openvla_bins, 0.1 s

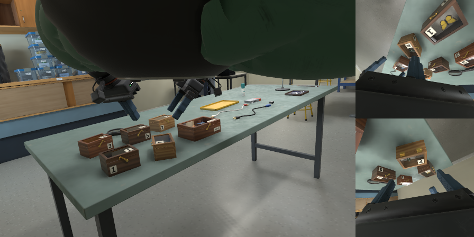R -12 -25 745, -56 82 10, 17 23 -96, 110. L -128 -9 675, 39 73 57, -86 7 50, 0. Camera 298, -9 -97 -24

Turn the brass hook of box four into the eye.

done
